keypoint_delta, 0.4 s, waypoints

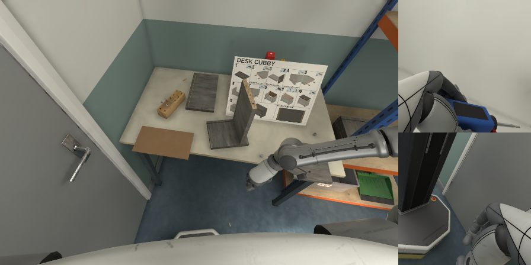R 239 775 243, 7 100 -2, -92 5 -40, 9, tips 17 32 122, 18 68 124, 7 47 80, -11 43 71. L -39 -102 631, -58 64 51, -9 57 -82, 35, tips 14 -24 133, 22 -75 136, 6 -75 136, -12 -69 132. Base. Head -5 56. Camera 1588, 0 83 56, 100 0 0

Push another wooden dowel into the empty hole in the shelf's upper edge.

R505585471483502500490500506t500501500i499501500m500500500r500500501 L508441467505484528501494499t514441465i500536484m500522491r501508497 B500500500
